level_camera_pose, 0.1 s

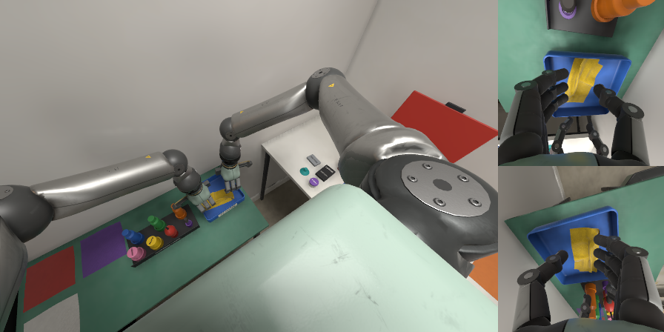R -90 704 401, -11 99 -1, 41 4 -91, 40, tips 0 -30 145, 23 28 147, 0 28 147, -23 28 146. L -190 698 318, -1 99 17, -60 -14 79, 39, tips 0 29 145, 23 -27 147, 0 -28 146, -23 -28 146. Base. Camera 805, 0 82 57, 100 0 0
R477676350489599499541504409040t500500500i500500500m500500500r500500500 L452674329499599517440486579039t500500500i500500500m500500500r500500500 B500500500

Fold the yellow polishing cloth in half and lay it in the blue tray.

R477675351489599499539504408040 L452671327498598519440484579039
